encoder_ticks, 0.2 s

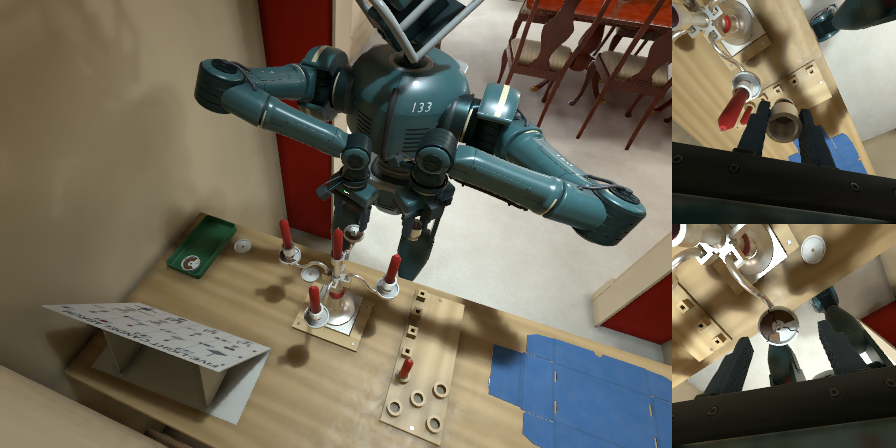R joints 113 17 -108 129 -81 69 125, 277 -29 272, 3 0 -100, -31 -95 -1, 70. L joints 98 43 -78 128 -74 100 136, 321 134 363, 0 0 -100, -76 65 0, 30. Torso joints 442. Base. Camera 840 176 961, -59 -26 -77, -41 91 1
3333,2243,816,3517,1128,2830,3470,70,3163,2539,1162,3508,1201,3188,3598,30,442,0,0,2048

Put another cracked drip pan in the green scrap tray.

3309,2209,798,3513,1090,2810,3507,70,3163,2538,1161,3508,1199,3187,3599,21,442,0,0,2048
